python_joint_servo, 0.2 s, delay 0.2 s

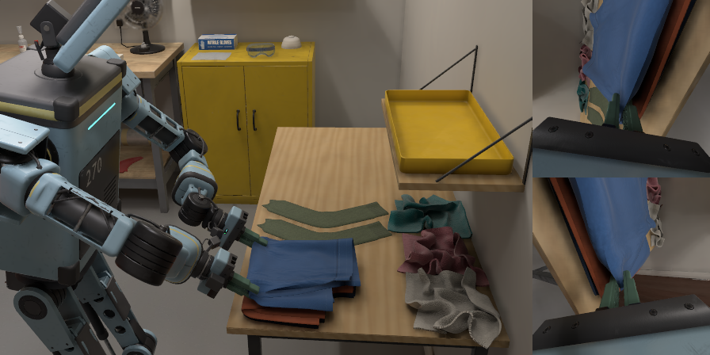R joints 83 21 -125 110 -1 -84 33, 458 -97 855, 85 0 -52, 52 0 85, 9. L joints 47 32 -83 111 -19 -77 -2, 457 110 855, 86 0 -52, -52 0 -86, 8. Torso joints 505. Base. Camera 643 -1194 1717, -11 89 -45, 99 11 -4
right.servo_j([1.447, 0.375, -2.185, 1.913, -0.013, -1.475, 0.571])
right.gripper.move(0.009)
left.servo_j([0.826, 0.560, -1.446, 1.935, -0.330, -1.348, -0.032])
left.gripper.move(0.008)
torso.move(0.505)
base.move(0.000, 0.000, 0.000)

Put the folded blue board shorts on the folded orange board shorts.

right.servo_j([1.429, 0.366, -2.195, 1.905, -0.049, -1.500, 0.582])
right.gripper.move(0.022)
left.servo_j([0.810, 0.564, -1.455, 1.929, -0.371, -1.338, -0.011])
left.gripper.move(0.022)
